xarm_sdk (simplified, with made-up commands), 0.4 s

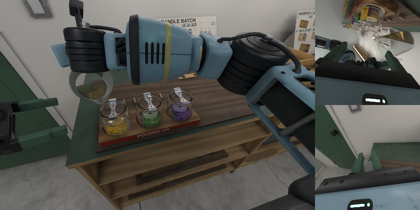R 669 98 252, 90 32 -29, 34 -94 0, 22. L 487 151 173, 36 -90 -25, 93 37 0, 108. Base. Head -16 42. Camera 212 -23 404, 71 -20 -68, -28 -96 0
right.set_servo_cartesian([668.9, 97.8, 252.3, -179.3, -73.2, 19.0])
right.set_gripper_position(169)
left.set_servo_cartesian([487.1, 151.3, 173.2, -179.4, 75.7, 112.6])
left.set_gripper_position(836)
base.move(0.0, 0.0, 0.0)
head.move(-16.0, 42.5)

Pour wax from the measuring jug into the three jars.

right.set_servo_cartesian([672.5, 98.9, 250.7, -179.1, -71.4, 18.9])
right.set_gripper_position(2)
left.set_servo_cartesian([486.8, 151.2, 173.5, -179.5, 75.7, 112.5])
head.move(-15.8, 42.4)
